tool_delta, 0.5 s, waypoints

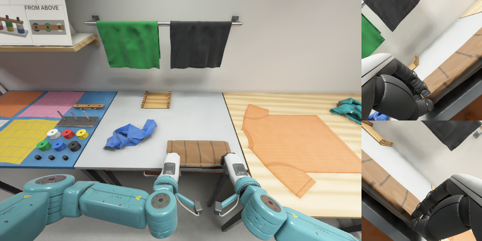R 163 489 248, 0 90 43, 1 -43 90, 0, tips 16 43 123, 21 56 125, 4 54 124. L -23 489 251, 1 91 42, -1 42 -91, 0, tips 16 -42 122, 21 -55 124, 5 -54 123. Base. Head 0 45. Camera 1290, 0 71 71, 100 0 0

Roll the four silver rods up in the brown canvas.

R500491512500500500507t499490501i500505500m500508501 L500510512500500500508t500509501i500494500m500492502 B500500500 E500500
